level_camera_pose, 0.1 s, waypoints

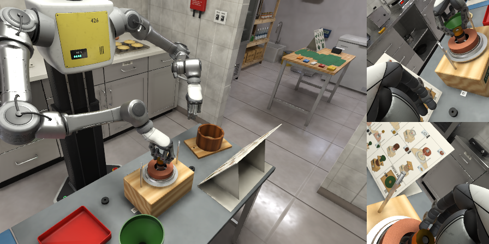R -27 652 696, -1 100 -1, 97 0 -26, 26, tips 15 30 134, 26 72 135, 6 72 135, -11 43 66. L 93 600 967, 0 100 0, -20 0 98, 25, tips 15 -30 134, 25 -71 135, 7 -71 135, -11 -44 71. Base. Camera 865, 6 56 83, 100 -10 0
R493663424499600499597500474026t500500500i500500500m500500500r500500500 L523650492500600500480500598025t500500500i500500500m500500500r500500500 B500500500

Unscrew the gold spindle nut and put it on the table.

R493663424499600500597501522012t501519494i498490497m500490496r500501497 L523650492500600499480501598025t499500500
